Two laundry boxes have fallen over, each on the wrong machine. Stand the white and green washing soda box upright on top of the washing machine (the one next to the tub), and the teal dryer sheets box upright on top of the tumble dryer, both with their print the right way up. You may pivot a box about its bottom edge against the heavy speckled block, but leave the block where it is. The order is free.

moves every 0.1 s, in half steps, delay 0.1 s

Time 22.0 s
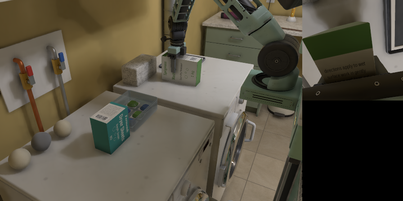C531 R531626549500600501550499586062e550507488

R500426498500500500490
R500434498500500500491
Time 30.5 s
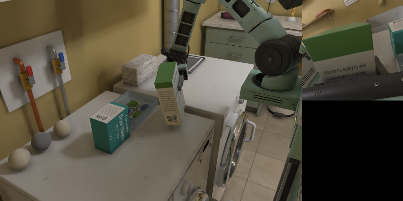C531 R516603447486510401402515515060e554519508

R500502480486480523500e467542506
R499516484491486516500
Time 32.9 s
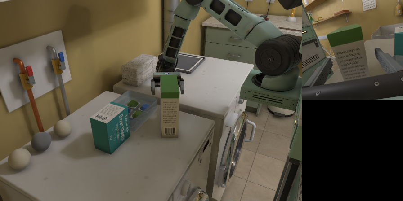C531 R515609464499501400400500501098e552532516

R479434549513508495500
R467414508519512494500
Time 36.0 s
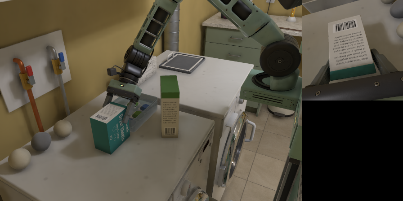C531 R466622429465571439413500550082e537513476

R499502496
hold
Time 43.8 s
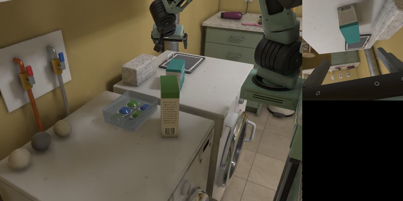C531 R522583507518571568403500526108e569487436

R502498500
hold
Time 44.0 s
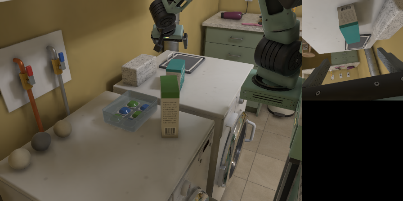C531 R522583507518571568403500526108e569487436

hold
hold
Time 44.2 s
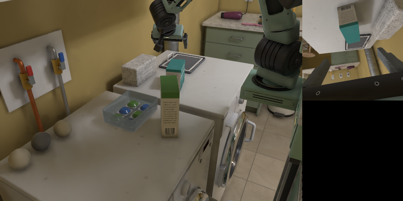C531 R522583507518571568403500526108e569487436

hold
hold
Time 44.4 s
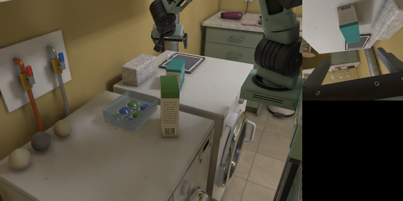C531 R522583507518571568403500526108e569487436

hold
hold
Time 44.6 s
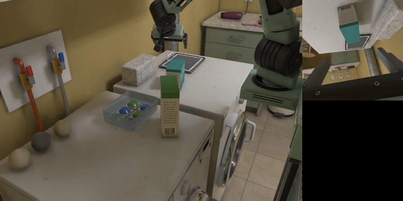C531 R522583507518571568403500526108e569487436

done
